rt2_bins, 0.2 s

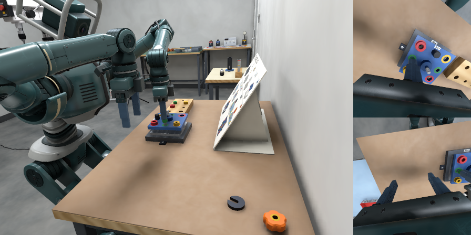R 358 -193 165, -1 0 -100, -10 99 0, 81. L 389 -10 96, 0 3 -100, -26 97 3, 0. Base. Camera 658 -741 395, -27 89 -37, 96 26 -7

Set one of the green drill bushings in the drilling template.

0 128 128 128 128 128 128 67 128 128 118 128 128 128 254 128 128 128
